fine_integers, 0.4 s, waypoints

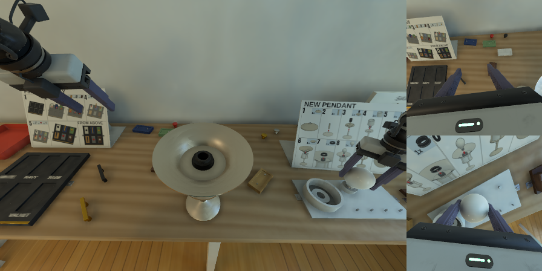R 477 -573 71, 0 0 -100, -61 -79 0, 79. L 533 311 342, 57 6 -82, 10 -100 0, 79. Base. Head 0 39. Camera 156 0 541, 78 0 -63, 0 -100 0
47684,-57315,7110,-29721,10178,33,7869,53300,31121,34150,-29642,-1429,-9390,7924,0,0,0,0,6806

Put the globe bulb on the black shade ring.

47684,-57315,8710,-29748,10065,-111,7367,53239,31155,34140,-29641,-1430,-9390,7924,58,-8,7,4,6806
